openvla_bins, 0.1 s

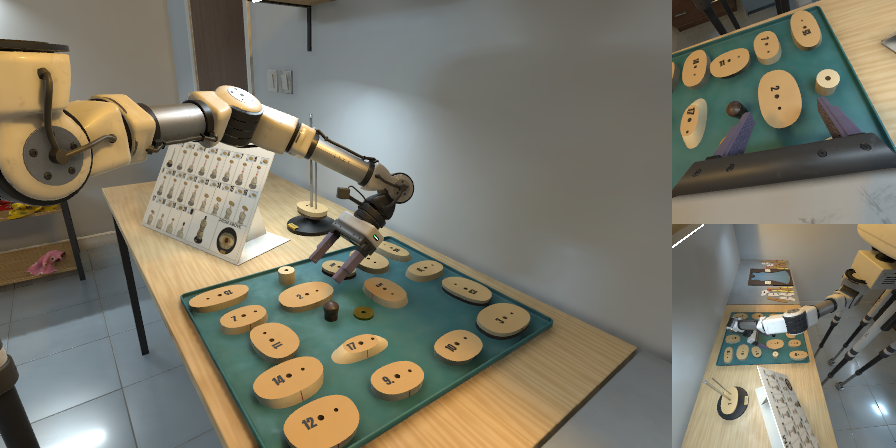R -19 88 808, -66 74 -13, -52 -33 79, 88. Base. Camera 447, 2 -93 -37

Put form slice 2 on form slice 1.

128 129 126 128 125 128 205 128 128 128
